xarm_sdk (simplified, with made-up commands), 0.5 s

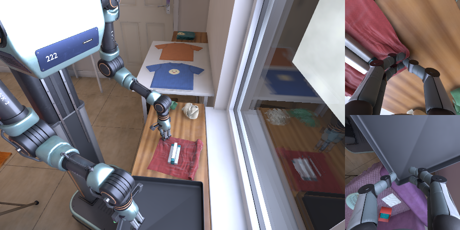R 426 -214 125, 0 0 -100, 100 -2 0, 26, tips 0 -22 145, 12 21 147, -12 21 147. L 297 259 21, 2 -1 -100, -89 45 -3, 0, tips 0 9 145, 12 -2 146, -12 -2 147. Base. Camera 674 -385 846, -34 67 -66, 89 46 1
right.set_servo_cartesian([426.0, -214.4, 124.9, -179.7, -0.2, 88.7])
right.set_gripper_position(173)
right.move_thumb(0.0, -21.8, 145.4)
right.move_index(11.5, 21.0, 146.5)
right.move_middle(-11.5, 21.1, 146.6)
left.set_servo_cartesian([297.1, 258.8, 21.5, -178.4, 0.0, -116.9])
left.set_gripper_position(0)
left.move_thumb(0.0, 9.0, 144.7)
left.move_index(11.5, -2.4, 145.7)
left.move_middle(-11.5, -1.5, 146.7)
base.move(0.0, 0.0, 0.0)

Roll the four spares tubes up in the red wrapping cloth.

right.set_servo_cartesian([425.3, -213.9, 132.8, -179.8, -0.2, 88.7])
right.set_gripper_position(175)
right.move_thumb(0.0, -22.0, 145.9)
right.move_index(11.5, 21.4, 146.6)
right.move_middle(-11.5, 21.5, 146.7)
left.set_servo_cartesian([296.3, 259.5, 29.3, -178.4, 0.0, -116.9])
left.move_thumb(0.0, -10.7, 133.7)
left.move_index(11.5, 12.7, 137.8)
left.move_middle(-11.5, 15.8, 137.0)
base.move(-0.1, 0.0, 0.0)
